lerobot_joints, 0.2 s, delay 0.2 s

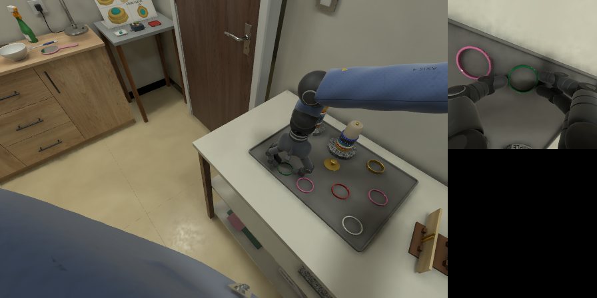R joints 97 2 -114 100 -65 2 93, 635 172 17, 0 0 -100, -8 100 0, 54, tips 0 -39 164, 15 38 165, -15 37 165. Torso joints 694. Camera 117 48 705, 49 41 -77, 64 -77 0
{"j1.pos": 96.9, "j2.pos": 1.8, "j3.pos": -113.9, "j4.pos": 100.3, "j5.pos": -65.5, "j6.pos": 2.2, "j7.pos": 93.1, "grip.pos": 35, "thumb_x.pos": 0.0, "thumb_y.pos": -38.6, "thumb_z.pos": 163.8, "index_x.pos": 15.2, "index_y.pos": 37.6, "index_z.pos": 164.9, "middle_x.pos": -15.2, "middle_y.pos": 37.5, "middle_z.pos": 164.9, "t1.pos": 693.9}

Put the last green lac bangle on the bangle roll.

{"j1.pos": 96.7, "j2.pos": 1.8, "j3.pos": -114.0, "j4.pos": 100.2, "j5.pos": -65.3, "j6.pos": 2.0, "j7.pos": 93.0, "grip.pos": 30, "thumb_x.pos": 0.0, "thumb_y.pos": -34.6, "thumb_z.pos": 158.6, "index_x.pos": 15.2, "index_y.pos": 32.7, "index_z.pos": 159.9, "middle_x.pos": -15.2, "middle_y.pos": 32.6, "middle_z.pos": 159.9, "t1.pos": 693.9}
